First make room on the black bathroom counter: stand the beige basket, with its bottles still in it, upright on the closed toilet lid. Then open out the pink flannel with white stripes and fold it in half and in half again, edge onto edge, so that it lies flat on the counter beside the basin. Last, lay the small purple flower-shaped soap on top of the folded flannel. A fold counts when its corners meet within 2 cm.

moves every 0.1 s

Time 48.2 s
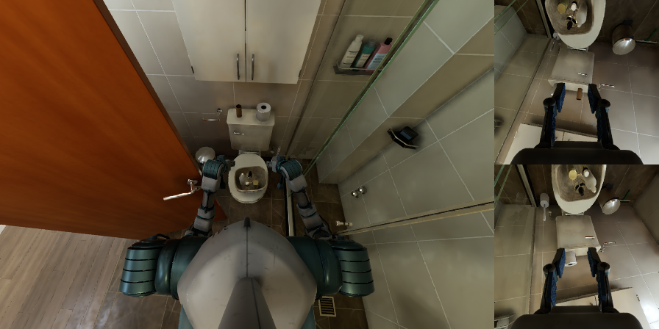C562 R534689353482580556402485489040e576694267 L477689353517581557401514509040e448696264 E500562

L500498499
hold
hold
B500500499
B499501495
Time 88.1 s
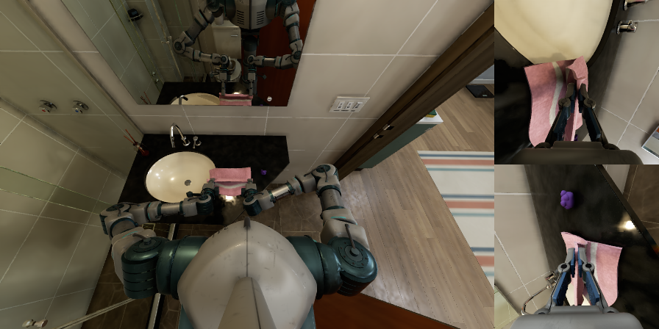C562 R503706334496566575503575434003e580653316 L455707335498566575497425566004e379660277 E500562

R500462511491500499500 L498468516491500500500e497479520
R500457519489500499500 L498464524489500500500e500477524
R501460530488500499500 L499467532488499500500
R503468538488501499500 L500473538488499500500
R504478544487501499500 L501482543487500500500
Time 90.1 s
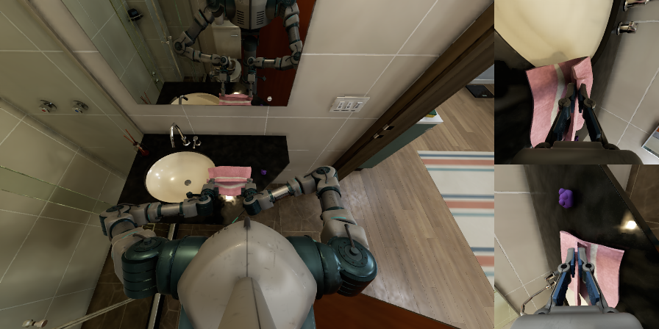C562 R503709335496564576503576436003e580655314 L455710334498564576497424564004e379661276 E500562

hold
hold
L499499499
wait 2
R502502495 L499502497
R501505491 L500505494
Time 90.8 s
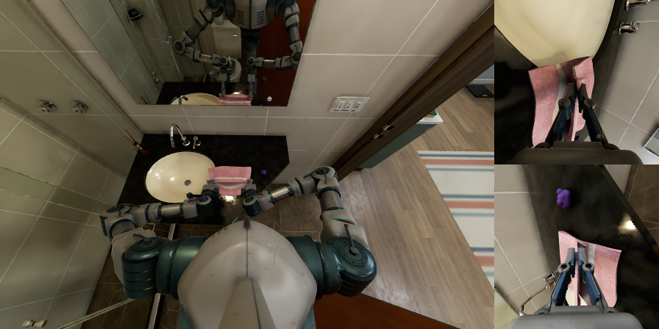C562 R503711334496565576503576435003e580656314 L455711333497565576497424565004e379661276 E500562

R501506490 L500506492
R501505491 L500505493
L501503496
R501500498
hold
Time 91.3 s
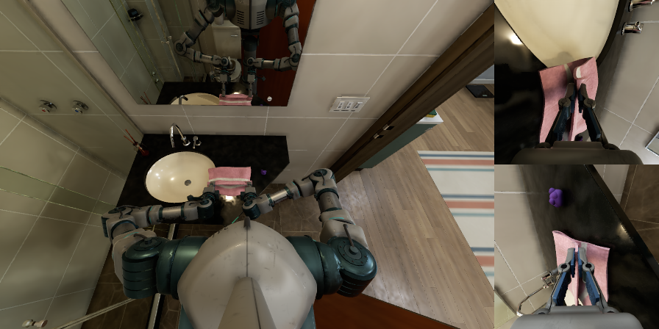C562 R502713331496565576503576435003e579658313 L455714331497565576497424564004e379662275 E500562

R502499499
R502499499501500500516 L500498499500500501515
hold
hold
hold
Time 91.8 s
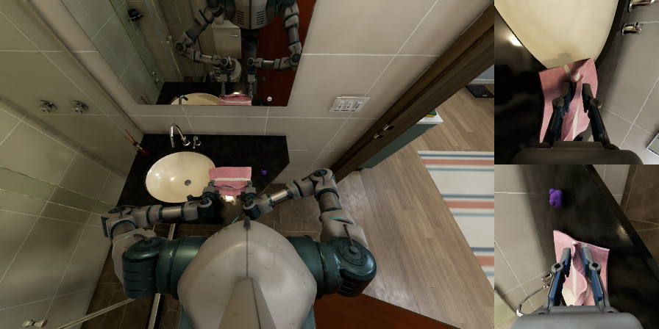C562 R503713331496564577503577436020e579658313 L454714331497565576497424565020e379662275 E500562

hold
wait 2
R501499498 L501498497
R501498492 L502498491
R501497485 L502498485
R502497481 L502498482e498500496
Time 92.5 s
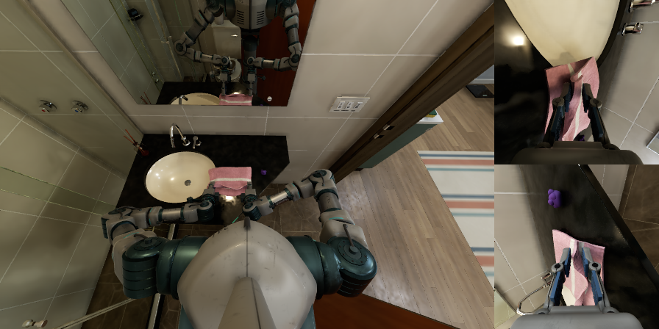C562 R503712328496564577503577436020e579659312 L455713328497565576497424565020e379663273 E500562

R502498481 L502497481e498500496
R501498482 L502497482e499501495
R501498482 L501498482
R502498483 L501498483
R502497485e495504499 L502498485
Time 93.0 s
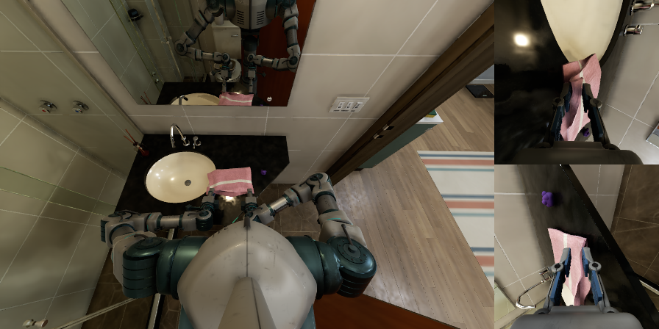C562 R503712319496564577503577436020e577663310 L455713319497565576497424564020e378664270 E500562

R501498490e495501501 L502498491
Re497500500 L501499497
hold
L501499499
hold
hold
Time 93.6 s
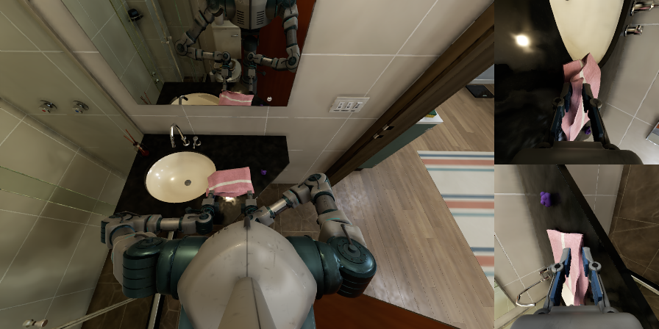C562 R503712317496564577503577436020e576663310 L455713317497565576497424564020e378664270 E500562

hold
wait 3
R502498500496503501503 L501498499500500500497
R504498500493506503506 L501498499500500500495
R505499500490508504500
R505499501488510505504 L501499499501500500497
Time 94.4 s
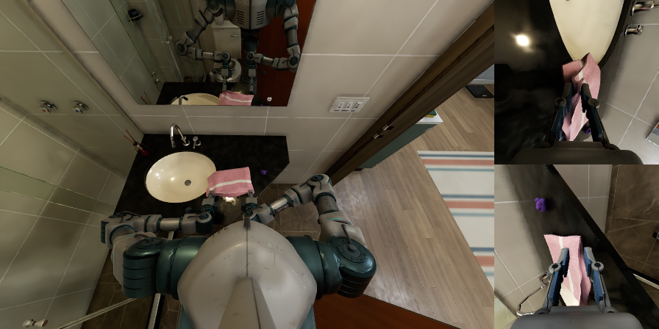C562 R504712317500571570495570429026e578664309 L455713317497565576497424565015e378664270 E500562

R505498501487511506500
R505498500487510506504 L501499499500500500497
R506498501487510505500
R506498501487511505503 L501498499500500500497
R505499501487511505500
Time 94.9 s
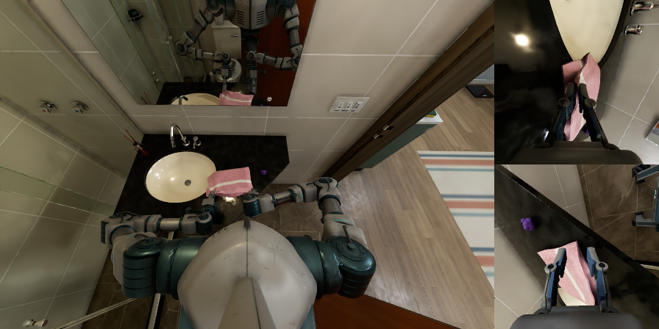C562 R507711318504587549473548417037e584665306 L455713317497564577497423564005e378664269 E500562

R505498501488510505504
R505498501488510506500
R505498500487511506500
R505499501487511505503 L501499499500500501490
R504499502488511505500
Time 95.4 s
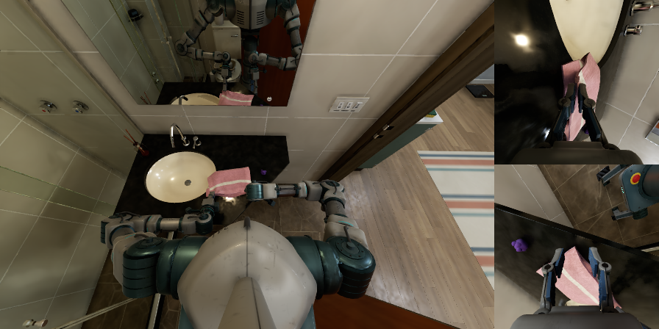C562 R509711319502597526451523416044e588666304 L455713317497564577497423564004e378664269 E500562

R502502504488511504500e501500500 L501498499500500500500
R500504505488512502500
R500504506488512501500 L500499499
R500505506490510501500 L500499499
R500509504494507501500
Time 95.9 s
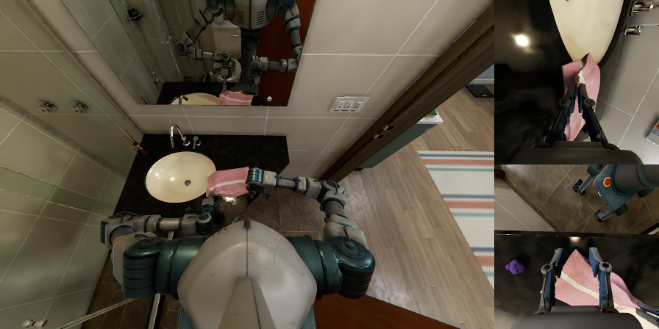C562 R509714322501600503433503425044e587667303 L455713316497564577497423564004e378664269 E500562

R501511501497503501500
R501507499
R501501499
hold
hold
hold
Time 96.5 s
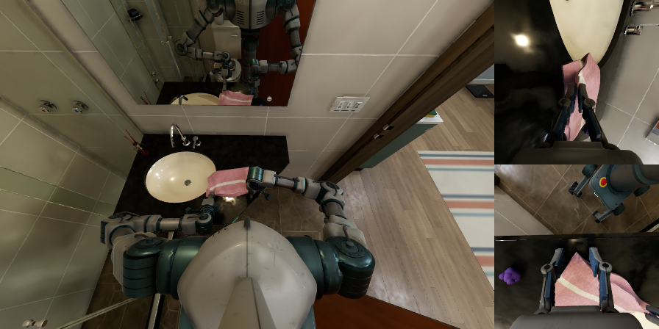C562 R509717323500600500432500427044e587668302 L455713316497564577497423564004e378664269 E500562

R502497498
R502496498500501500500
hold
R501498499
R501498499500500500460
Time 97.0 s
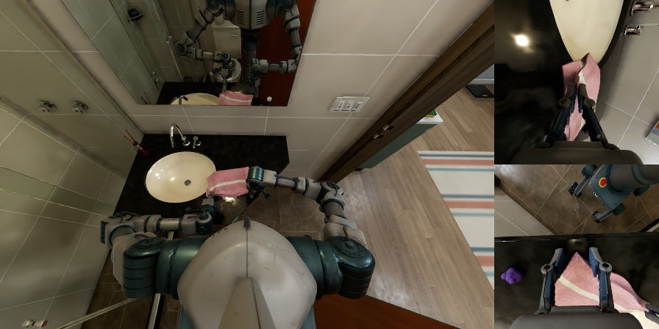C562 R509716322500600500431500428044e587668302 L455713316497564577497423564004e378664269 E500562

R501499499500500500460
R501499499500499500460
R501499498500499500467
hold
hold
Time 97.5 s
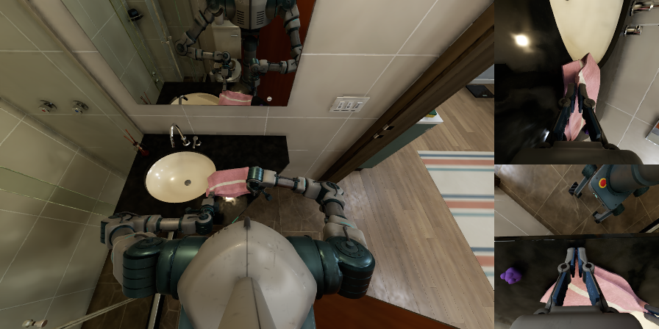C562 R509716322500600500431500427004e587668302 L455713316497564577497423564004e378664269 E500562

hold
hold
R500487506 L501491507499499500500
R499475513 L500482515497498500500
R498468519501500500500 L500477522496498500500
R497465524503500500500e495475520 L499475526496498500500
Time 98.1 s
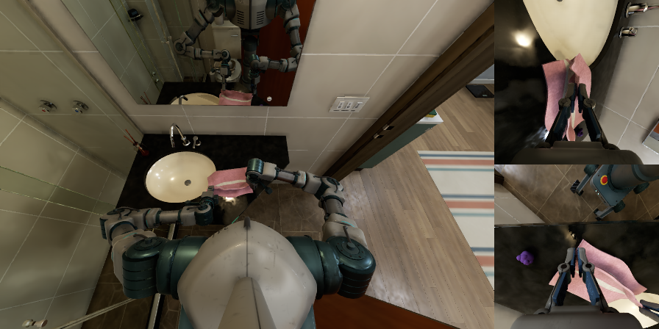C562 R508706329500600501431501427004e585664306 L455706324495567574495426567004e378662273 E500562

R497462530505500500500e495466525 L499473531494499499500
R497461536506501500500e493469522 L498472534492500499500
R497463540506500500500 L497474538490500499500
R497467542506500500500 L497476541489500499500
R497475546506500500500 L498481544487500498500
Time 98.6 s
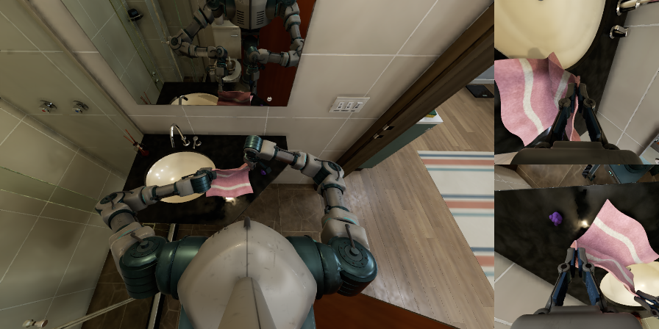C562 R506687351500599511431508428003e581649317 L453693346495579561494439579004e379653286 E500562

R497484549505500500500 L498487546485500498500
R497496550505500500500 L497497548485500498500
R498506544 L498505544486500498500e518492526
R500514516 L500509519494500499500
R503517485501500500500 L501510490503500500500
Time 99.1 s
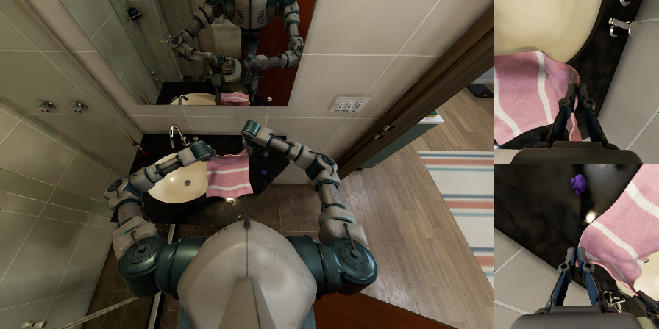C563 R504689368501599515431511428003e573644319 L452695364497590544493456590004e386648296 E500562

R505519462499500500500 L502512467510500502500
R506519450496500500500 L504512454515500502500
R505520450495500500500e514516488 L505515450517500502500
R505520455494500500500 L504518453516500502500
R505521461493500500500 L504520459515500502500
